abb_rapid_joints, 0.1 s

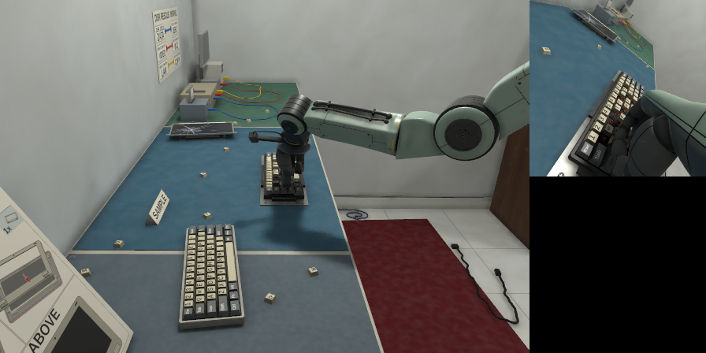R joints 48 39 53 -33 -74 64, 479 -588 25, 0 0 -100, -31 -95 0, 0, tips 22 47 128, 25 62 130, 8 53 87, -13 49 78. Torso joints 705. Base. Camera 814 379 505, -25 -88 -41, -96 27 0
MoveAbsJ [48.0,38.9,53.0,-33.0,-74.2,64.2], vmax, fine, tool0;
g_MoveTo 0.0;
Set_thumb [22.2,47.3,128.3];
Set_index [25.5,62.4,129.8];
Set_middle [8.2,52.5,87.5];
Set_ring [-13.0,49.0,78.0];
Set_torso [705.2];
Set_base [0.0,0.0,0.0];

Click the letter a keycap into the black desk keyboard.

MoveAbsJ [48.1,38.7,52.4,-32.6,-73.0,63.4], vmax, fine, tool0;
Set_thumb [23.2,51.3,127.3];
Set_index [26.5,58.4,128.8];
Set_middle [8.2,52.5,83.5];
Set_ring [-13.0,48.9,75.2];
